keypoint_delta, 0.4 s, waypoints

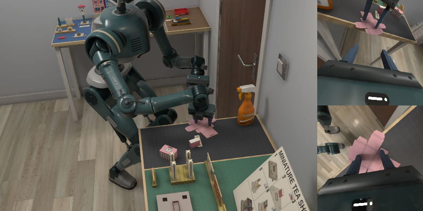R 138 1045 1269, 10 96 27, 93 1 -37, 54. L 130 1027 1430, -6 49 -87, -99 -13 0, 67. Base. Camera 1060, -4 59 80, 100 6 0

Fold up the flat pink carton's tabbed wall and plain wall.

R498484501540499487462499516 L552527496500456495401490497 B500500500
